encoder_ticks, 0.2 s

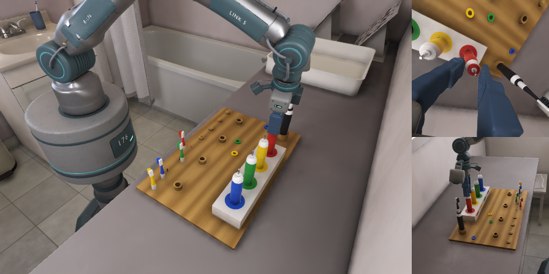R joints 3 45 73 16 63 -3, 702 22 170, 1 24 -97, 13 96 24, 29. Torso joints 189. Camera 666 -603 616, -21 73 -65, 96 28 0
2084,2562,2873,2226,2767,2018,29,189

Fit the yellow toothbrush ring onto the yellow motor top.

2082,2554,2871,2225,2775,2023,29,189
